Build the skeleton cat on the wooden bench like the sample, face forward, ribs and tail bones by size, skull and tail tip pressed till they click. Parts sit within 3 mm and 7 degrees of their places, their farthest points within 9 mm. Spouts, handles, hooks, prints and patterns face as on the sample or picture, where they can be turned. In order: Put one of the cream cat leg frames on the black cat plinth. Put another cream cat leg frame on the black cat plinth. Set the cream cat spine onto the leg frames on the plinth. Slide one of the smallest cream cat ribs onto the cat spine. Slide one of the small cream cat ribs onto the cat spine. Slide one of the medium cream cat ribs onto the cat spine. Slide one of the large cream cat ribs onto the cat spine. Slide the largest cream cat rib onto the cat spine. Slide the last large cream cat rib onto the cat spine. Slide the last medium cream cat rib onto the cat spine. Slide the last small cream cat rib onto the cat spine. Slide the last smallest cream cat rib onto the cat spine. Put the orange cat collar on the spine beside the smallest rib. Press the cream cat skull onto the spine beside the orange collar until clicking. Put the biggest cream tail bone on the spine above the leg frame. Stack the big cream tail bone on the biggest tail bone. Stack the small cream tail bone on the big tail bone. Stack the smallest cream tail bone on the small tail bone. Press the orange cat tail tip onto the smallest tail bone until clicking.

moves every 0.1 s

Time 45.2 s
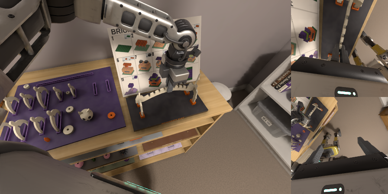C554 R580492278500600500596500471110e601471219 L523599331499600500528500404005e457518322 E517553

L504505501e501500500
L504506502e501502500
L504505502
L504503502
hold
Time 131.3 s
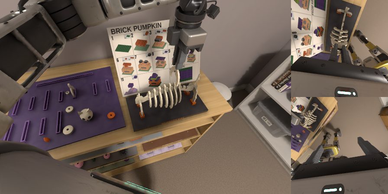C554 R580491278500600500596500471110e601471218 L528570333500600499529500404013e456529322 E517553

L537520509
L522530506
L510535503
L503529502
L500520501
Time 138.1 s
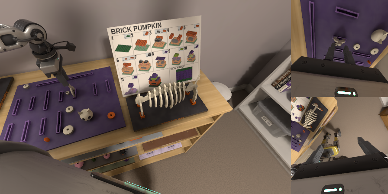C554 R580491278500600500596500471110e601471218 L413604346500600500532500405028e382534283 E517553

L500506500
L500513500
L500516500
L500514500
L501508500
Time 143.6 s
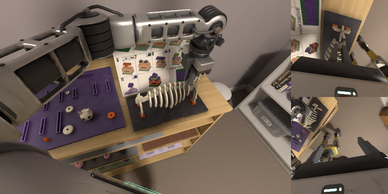C554 R580491278500600500596500471110e601471218 L541593336501600500528500404013e471538318 E517553

L500514500
L500513500
L500511500
hold
L499502500
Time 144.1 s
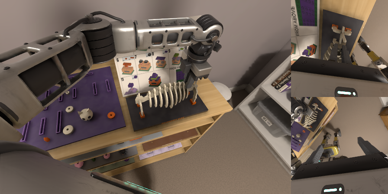C554 R580491278500600500596500471110e601471219 L541598336501600501528500404013e471540318 E517553

hold
hold
hold
L500500500500500500500
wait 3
L500500500500500500510
L500500500500500500509
hold
hold
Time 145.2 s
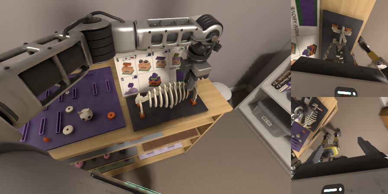C554 R580491278500600500596500471110e601471218 L541598336501600500528500404022e471540318 E517553

L500497500
L500491500
L497482499
L491472497
L481470495500500500521
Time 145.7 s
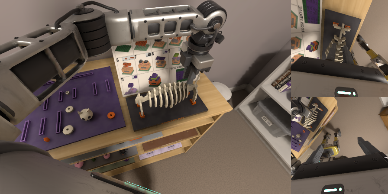C554 R580491278500600500596500471110e601471218 L539588336501600501528500404022e469536319 E517553

L466478492
L455489489
L451500487
L449506486499499501500
L449509487
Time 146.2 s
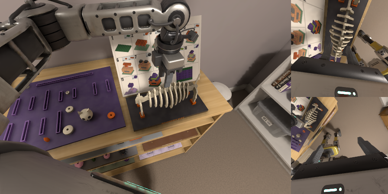C554 R580491278500600500596500471110e601471218 L513585329501600501529500404043e444535322 E517553

L449509487
L448510486
L448510486
L449510487
L450511487
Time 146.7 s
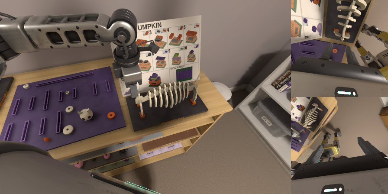C554 R580491278500600500596500471110e601471218 L485590322501600501529500404043e416537315 E517553

L451515488
L454522488
L461531490
L470538492
L481540495500500501500
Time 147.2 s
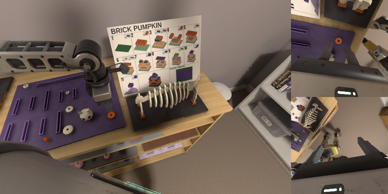C554 R580491278500600500596500471110e601471218 L464606316501600500529500404043e395540300 E517553

L490537498
L497528500
L500517500
L500509500
L500504500
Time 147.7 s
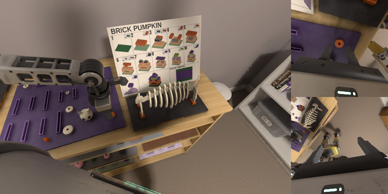C554 R580491278500600500596500471110e601471218 L462618316500600500529500404043e395544299 E517553

hold
hold
hold
L500506500
L501512501
L501515501e504503503
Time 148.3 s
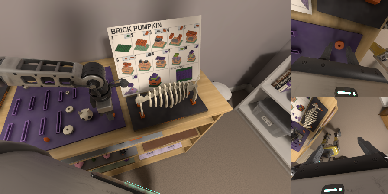C554 R580491278500600500596500471110e601471218 L463621316500600500529500404043e395546299 E517553

L500514500
L500508500
hold
hold
L500500500500500500460
L500500500500500500460
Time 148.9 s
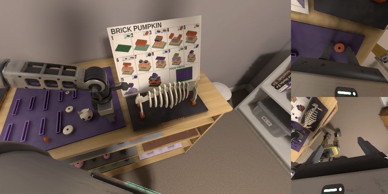C554 R580491278500600500596500471110e601471218 L463624316500600500529500404038e396546300 E517553

L500500500500500500462
hold
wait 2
L500492500
L501481500
L503468501
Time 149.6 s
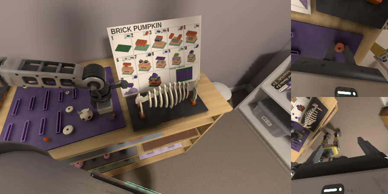C554 R580491278500600500596500471110e601471218 L463620316500600500529500404030e396545299 E517553

L508458502
L516454503
L524454504
L533459506
L540466508e537489529
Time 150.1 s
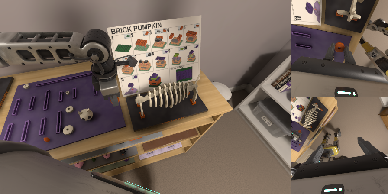C554 R580491278500600500596500471110e601471218 L474596318500600500529500404030e402539307 E517553

L542471508e539490527
L540476508e538494522
L532486506e532495516
L522497504e521499509
L512507502
